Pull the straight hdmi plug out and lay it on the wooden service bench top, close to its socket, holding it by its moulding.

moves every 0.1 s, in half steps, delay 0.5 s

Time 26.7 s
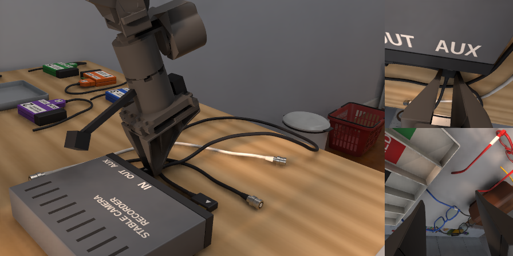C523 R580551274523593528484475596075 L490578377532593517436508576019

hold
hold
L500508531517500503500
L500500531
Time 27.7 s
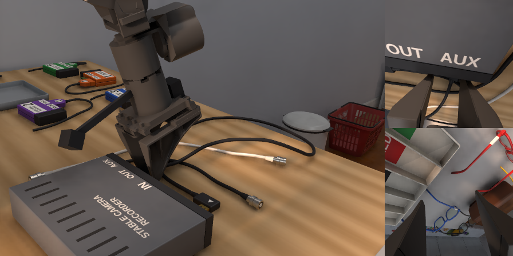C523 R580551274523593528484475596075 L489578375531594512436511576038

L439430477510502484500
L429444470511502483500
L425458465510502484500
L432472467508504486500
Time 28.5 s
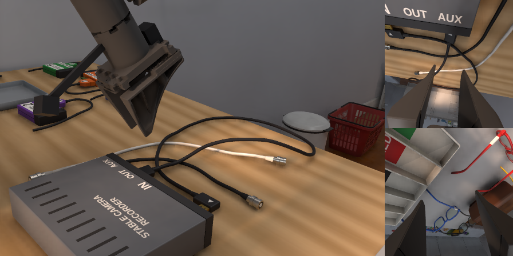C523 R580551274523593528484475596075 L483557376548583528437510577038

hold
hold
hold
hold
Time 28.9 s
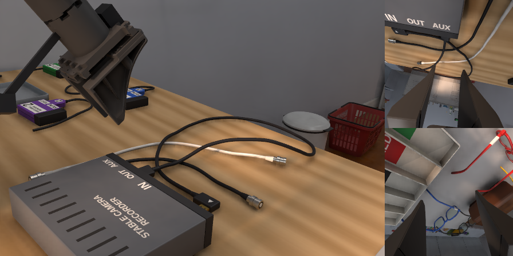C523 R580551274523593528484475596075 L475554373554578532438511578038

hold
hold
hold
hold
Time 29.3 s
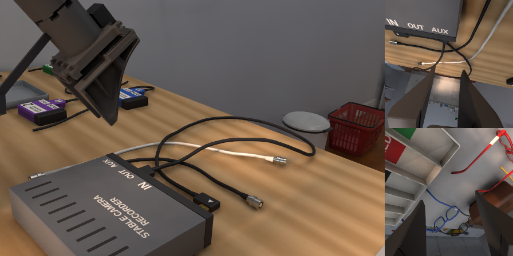C523 R580551274523593528484475596075 L474554372554578531438511578038

hold
hold
hold
hold
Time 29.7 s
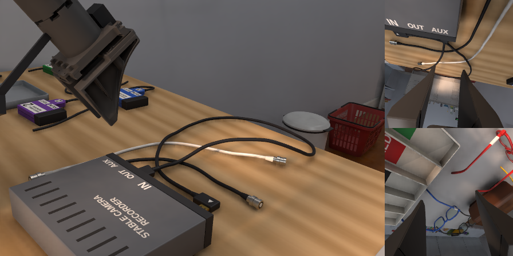C523 R580551274523593528484475596075 L474554372554578531438511578038

hold
hold
hold
hold
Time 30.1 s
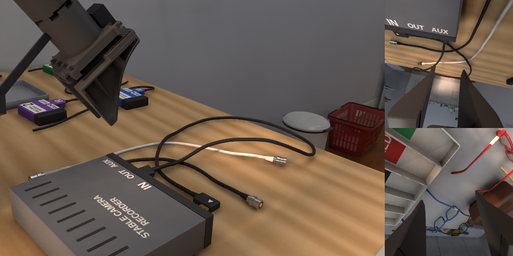C523 R580551274523593528484475596075 L474554372554578531438511578038

done
